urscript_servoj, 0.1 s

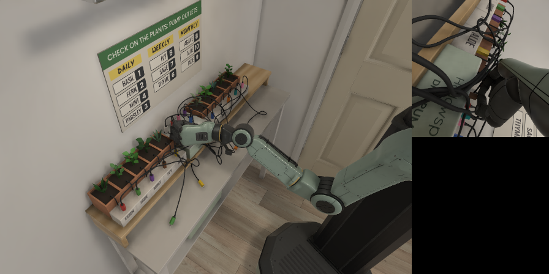R joints 65 13 103 27 -35 -102, 412 -618 186, 7 -98 -21, 99 4 11, 0, tips 21 50 128, 25 63 131, 8 52 85, -13 50 75. Torso joints 580. Base. Camera 733 48 884, -39 -57 -72, -83 56 0
servoj([1.1265, 0.2182, 1.8005, 0.4776, -0.6101, -1.7868])
rq_move(255)
set_thumb([0.021, 0.050, 0.128])
set_index([0.025, 0.063, 0.131])
set_middle([0.008, 0.052, 0.085])
set_ring([-0.013, 0.050, 0.075])
set_torso([0.580])
set_base([0.000, 0.000, 0.0000])

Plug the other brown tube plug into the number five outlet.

servoj([1.1276, 0.2146, 1.7865, 0.4822, -0.6036, -1.7966])
rq_move(254)
set_thumb([0.023, 0.055, 0.127])
set_index([0.026, 0.058, 0.129])
set_middle([0.008, 0.053, 0.085])
set_ring([-0.013, 0.049, 0.075])
set_base([0.000, 0.000, -0.0004])
